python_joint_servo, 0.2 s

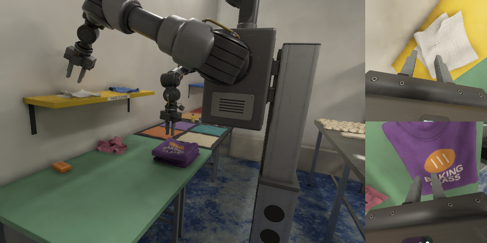R joints 96 33 -118 123 -66 -9 94, 416 -232 137, 0 0 -100, -99 12 0, 22. L joints 113 2 -108 53 -68 6 -100, 749 75 415, 51 -7 -86, -79 -44 -43, 38. Torso joints 776. Base. Camera -41 779 467, 35 -91 -23, -93 -37 6
right.servo_j([1.668, 0.580, -2.059, 2.151, -1.156, -0.165, 1.633])
right.gripper.move(0.022)
left.servo_j([1.967, 0.033, -1.879, 0.933, -1.186, 0.111, -1.745])
left.gripper.move(0.038)
torso.move(0.776)
base.move(0.000, 0.000, 0.000)

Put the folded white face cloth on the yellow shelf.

left.servo_j([1.945, 0.054, -1.834, 0.913, -1.184, 0.102, -1.639])
